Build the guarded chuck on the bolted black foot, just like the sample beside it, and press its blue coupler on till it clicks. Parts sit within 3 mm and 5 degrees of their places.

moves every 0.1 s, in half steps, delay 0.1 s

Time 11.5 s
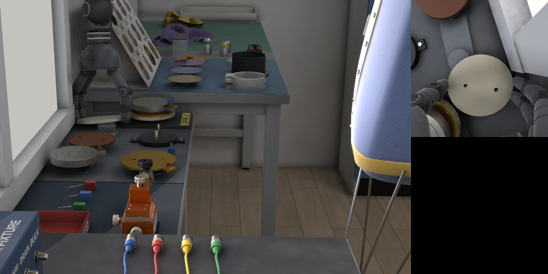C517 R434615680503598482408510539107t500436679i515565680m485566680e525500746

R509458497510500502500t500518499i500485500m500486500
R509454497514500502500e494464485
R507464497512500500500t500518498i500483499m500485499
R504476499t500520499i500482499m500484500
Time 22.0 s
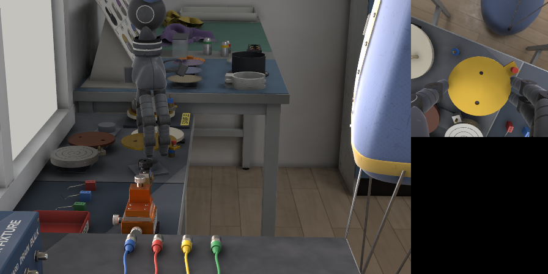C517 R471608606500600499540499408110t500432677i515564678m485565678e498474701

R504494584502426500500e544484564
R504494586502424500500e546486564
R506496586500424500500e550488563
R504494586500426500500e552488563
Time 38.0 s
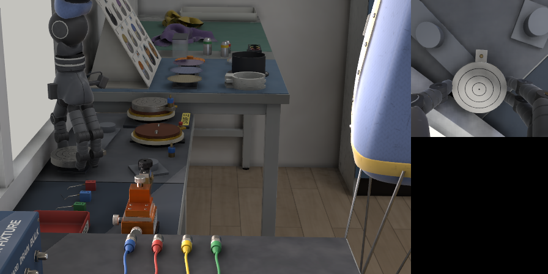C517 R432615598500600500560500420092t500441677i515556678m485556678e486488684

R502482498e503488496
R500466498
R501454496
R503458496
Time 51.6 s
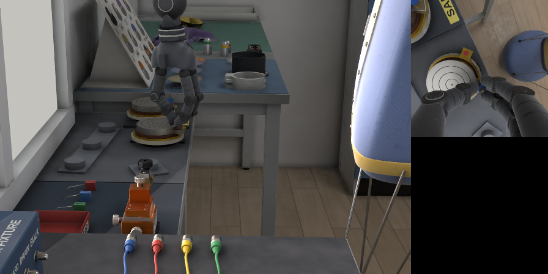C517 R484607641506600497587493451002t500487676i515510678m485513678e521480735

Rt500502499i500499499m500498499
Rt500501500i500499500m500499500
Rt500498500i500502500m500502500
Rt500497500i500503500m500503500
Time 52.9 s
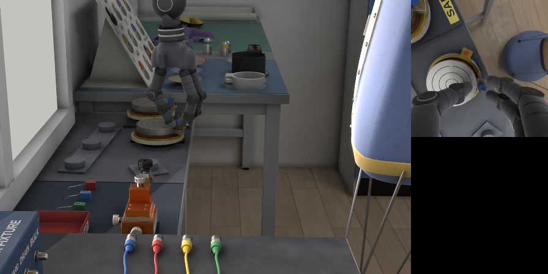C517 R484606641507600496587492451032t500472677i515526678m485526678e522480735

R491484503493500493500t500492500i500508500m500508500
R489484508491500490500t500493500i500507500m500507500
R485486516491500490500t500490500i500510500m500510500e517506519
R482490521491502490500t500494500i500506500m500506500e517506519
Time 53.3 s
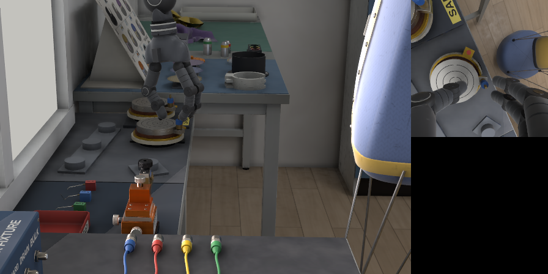C517 R481604644513599490586483452049t500463677i515535678m485535678e525480739

R482496525491500490500t500493500i500507500m500507500
R484498524493500493500
R489500518
R496502510i500502500
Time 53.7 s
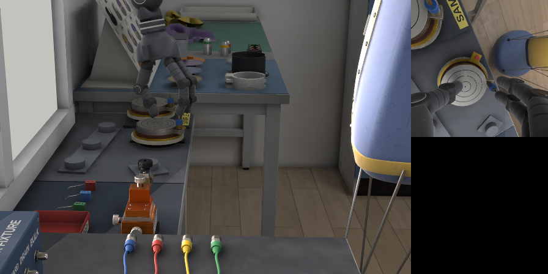C517 R478604649519597485585476453062t500457677i515541678m485541678e527482742

R500510502
R498516500502500502500
R498522500503500505500
R498528502507500507500
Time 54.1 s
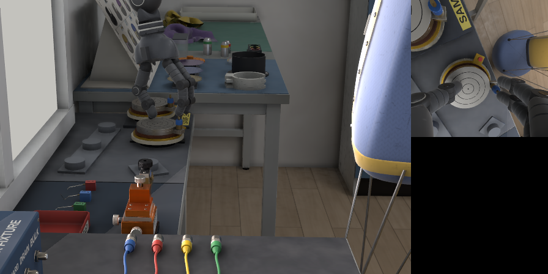C517 R477605649518597485585477453065t500457677i515542678m485547677e527483742

R500532502
R500534502507500505500m500492502
R502532502t500497500m500489502
R502532502t500496501m500486503
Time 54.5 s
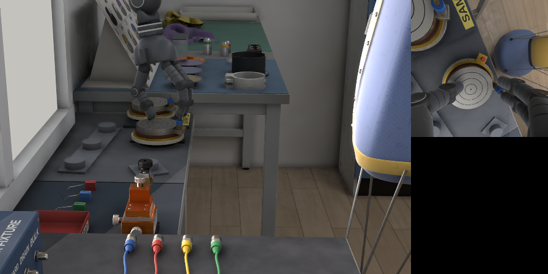C517 R476606650517597485585478453065t500460676i515542678m485552676e527484742

R502530502509500506500t500494501m500484503
R500530502t500493502m500482503
R500530502t500492502m500481503
R499530504t500491502m500478503
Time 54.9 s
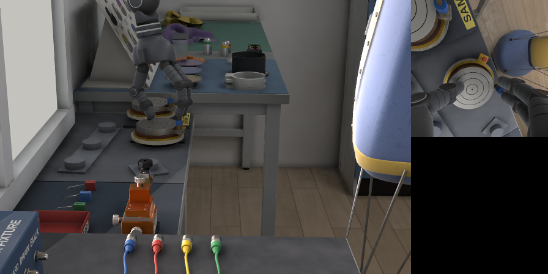C517 R476606650518597485585477453064t500461676i515542678m485552677e526484742

R499530504t500490502m500476503
R506526499507500505500t500490502m500474502
R518516491506502503500t500490501m500472501
R524508488506502503500t500491501m500472500e500496498
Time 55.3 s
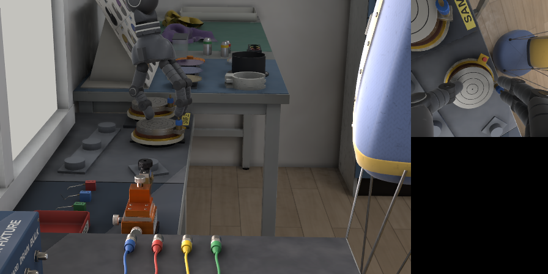C517 R476605650519597484585476453068t500454677i515542678m485547679e527484742

R522498487504500501500m500475498e502492498
R516492490504500501500e502494500
R509488493t500504499e502492500
R507486493t500504499i500498500m500493498e501488496
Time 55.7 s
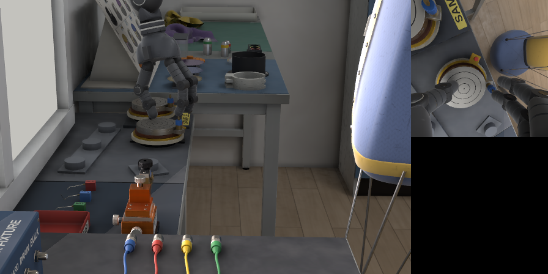C517 R480604648520597484585475453065t500450677i515542678m485533680e528483742

R506488491505500505500t500504499m500499498
R507492483505500507500t500511500i500495500m500502499
R510496475507500509500i500495500
R510500473510500512500t500512500i500489500
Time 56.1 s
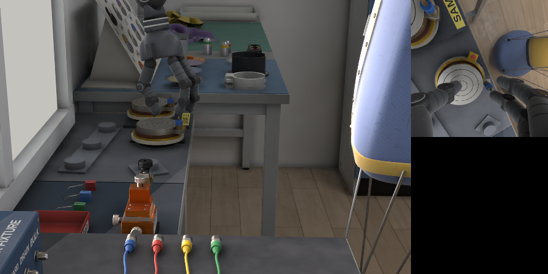C517 R481602645515598487586480452053t500460677i515538678m485532678e527480740

R512506476512500514500t500504499i500497499m500495499
R513512480512500514500t500513496i500489498m500485497
R517516485512500514500t500507500i500495500m500495500
R516516490510500512500t500510501i500490501m500497501
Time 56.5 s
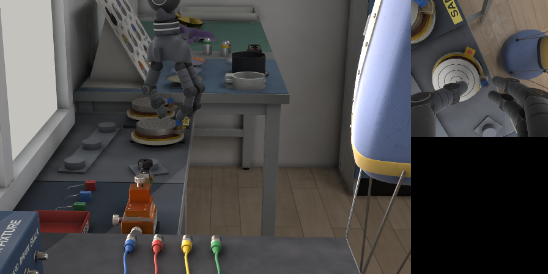C517 R483605641505600496587493451031t500472675i515529677m485523677e522478736

R513514494509500510500t500502502i500492501m500498501
R509510497505500507500t500503501i500496501
Rt500503499i500498499
Rt500516494i500490496m500489496
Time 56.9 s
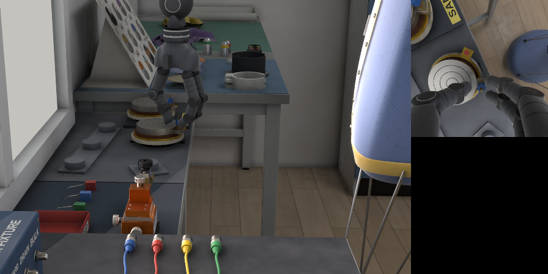C517 R485607641500600500587500451024t500476677i515523678m485521678e521478734

Rt500506498i500495499m500496499
Rt500513496i500489497m500490497
Rt500493503i500500502m500500502
Ri500500502
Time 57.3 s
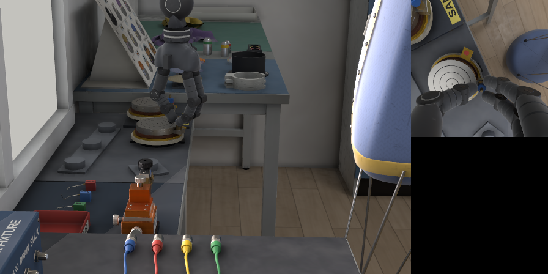C517 R484607641500600500587500451005t500486673i515513676m485514676e521478734

Rt500492503i500500502m500506502
Ri500497501
Ri500496501
Ri500496500
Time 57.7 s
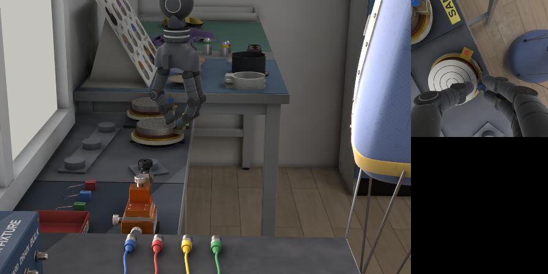C517 R484607641500600500587500451016t500478676i515513678m485519678e521478734

Ri500495500
Rt500503499i500497498m500498499
Rt500509497i500493497m500493498
Rt500514495i500490495m500489497
Ri500491496m500491497
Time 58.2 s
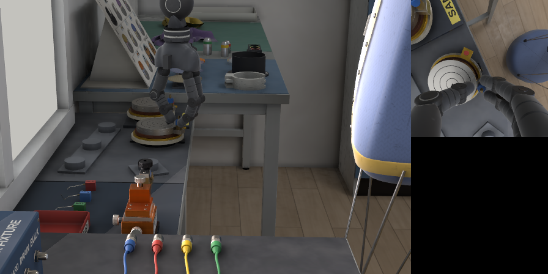C517 R485607641500600500587500451006t500484675i515508677m485516677e521479734

Rt500506498i500494498m500494498
Rt500503499i500499501m500496499
Rt500504499m500495499
R502496498502500500500
R500494498m500494498
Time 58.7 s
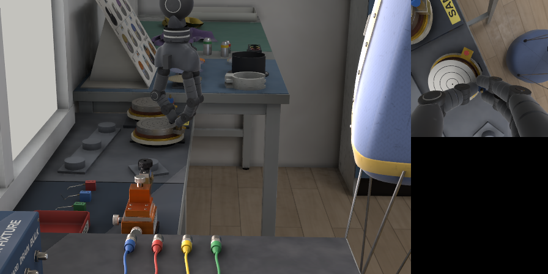C517 R484607641500600500587500451000t500486674i515503676m485514677e520478733

R501492496t500505498i500499500
hold
R502492498t500506498i500498500m500493498
R502494498t500508497i500497499m500492497
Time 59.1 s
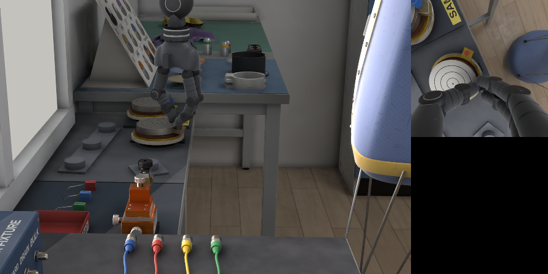C517 R484607641500600500587500451000t500487674i515503676m485514677e520478733

Rt500509497i500496499m500491497
Rt500510496i500496498
Rt500510496i500495498m500490496
R503498496t500509497i500497499m500491497
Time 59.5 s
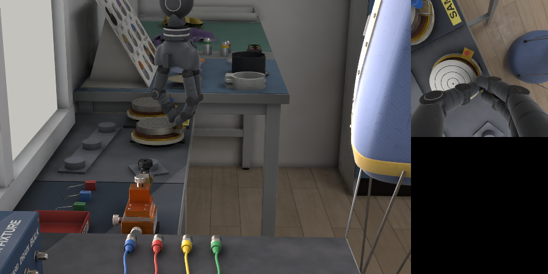C517 R484606641500600500587500451000t500487675i515502676m485513677e521478733

R503504496t500507497i500498499m500492497
R502504498t500504499i500499500m500496499e500504502
R500502498t500500499i500501500m500501500e501502504
Rt500499500i500502500m500502500e501504504
